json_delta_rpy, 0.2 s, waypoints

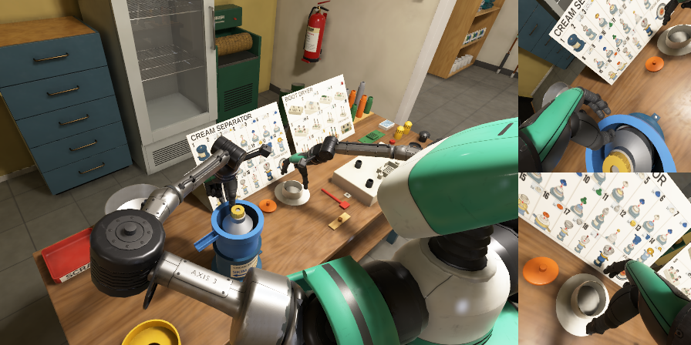R 696 -94 812, 0 0 -100, 94 34 0, 96, tips 15 -9 124, 24 102 125, 7 102 125, -10 40 66, -22 39 59. L 517 220 948, -28 -4 -96, -96 -8 28, 27, tips 15 -26 124, 24 -68 126, 6 -68 125, -10 -41 63, -22 -39 58. Camera -80 401 1586, 70 -31 -64, -36 -93 6

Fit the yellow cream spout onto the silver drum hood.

{"right": {"position": {"x": 0.1, "y": 0.1, "z": 0.2}, "grip": 0.99, "thumb": {"thumb_x": 0.1, "thumb_y": 0.0, "thumb_z": 0.0}, "index": {"index_x": -0.1, "index_y": 0.0, "index_z": 0.0}, "middle": {"middle_x": -0.1, "middle_y": 0.5, "middle_z": -0.5}, "ring": {"ring_x": 0.0, "ring_y": 0.0, "ring_z": 0.1}, "little": {"little_x": 0.9, "little_y": 0.1, "little_z": -0.7}}, "left": {"position": {"x": 0.8, "y": 0.1, "z": 24.4}, "thumb": {"thumb_x": 0.1, "thumb_y": 0.1, "thumb_z": 0.0}, "index": {"index_x": 0.0, "index_y": 0.1, "index_z": 0.0}, "middle": {"middle_x": 0.0, "middle_y": -0.1, "middle_z": 0.0}, "ring": {"ring_x": 0.0, "ring_y": 0.0, "ring_z": 2.0}, "little": {"little_x": 0.3, "little_y": 0.0, "little_z": 0.3}}}
